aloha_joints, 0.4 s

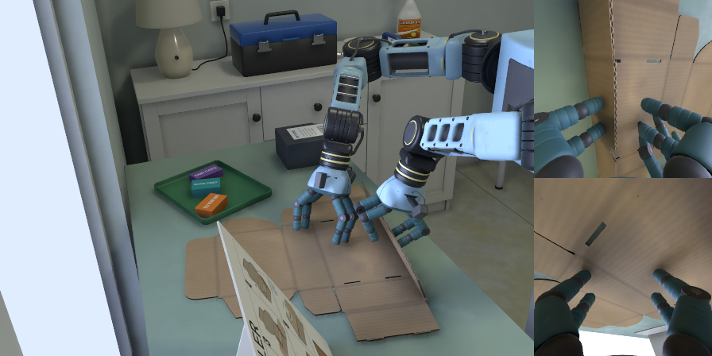R joints 84 48 -96 110 -108 61 120, 503 -112 25, 31 24 -92, -59 81 1, 81, tips 18 -50 131, 19 47 131, -19 48 131, -19 -48 131. L joints 107 17 -113 115 -104 67 93, 419 -5 46, 34 -5 -94, 93 -14 34, 40, tips 19 27 112, 19 -29 113, -19 -29 113, -19 27 111. Torso joints 611. Base. Camera 841 805 661, -22 -86 -46, -96 27 -6
[1.861, 0.288, -1.969, 2.000, -1.814, 1.171, 1.628, 0.36, 0.019, 0.027, 0.112, 0.019, -0.029, 0.113, -0.019, -0.029, 0.113, -0.019, 0.027, 0.111, 1.464, 0.835, -1.673, 1.920, -1.890, 1.064, 2.103, 0.72, 0.018, -0.050, 0.131, 0.019, 0.047, 0.131, -0.019, 0.048, 0.131, -0.019, -0.048, 0.131, 0.611, 0.000, 0.000, 0.000]

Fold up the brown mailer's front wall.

[1.837, 0.275, -1.970, 1.909, -1.799, 1.151, 1.555, 0.35, 0.019, 0.027, 0.112, 0.019, -0.028, 0.112, -0.019, -0.026, 0.110, -0.019, 0.027, 0.111, 1.454, 0.830, -1.688, 1.919, -1.918, 1.055, 2.105, 0.71, 0.018, -0.047, 0.131, 0.019, 0.048, 0.132, -0.019, 0.048, 0.131, -0.019, -0.048, 0.132, 0.611, 0.000, 0.000, 0.000]
